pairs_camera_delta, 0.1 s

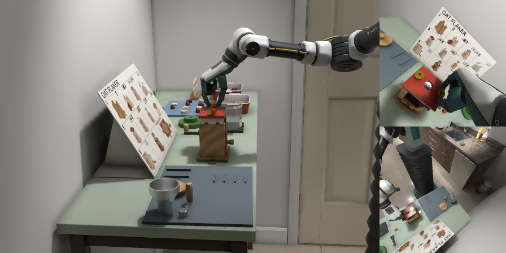R 78 -78 1606, 4 95 32, -100 4 2, 8, tips 12 30 124, 16 63 126, 6 44 69, -10 40 61, -21 39 55. Base. Camera 609, -4 -95 -32

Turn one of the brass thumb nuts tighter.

position x=+0 y=+0 z=+1 rotation rx=+0.3 ry=+10.4 rz=+3.4 grip=-8 thumb thumb_x=+6 thumb_y=+11 thumb_z=-3 index index_x=+1 index_y=-13 index_z=-4 middle middle_x=+0 middle_y=+0 middle_z=-2 ring ring_x=+0 ring_y=+0 ring_z=-2 little little_x=+0 little_y=+1 little_z=-1 | base forward=+0 left=+0 turn_left=+0.0
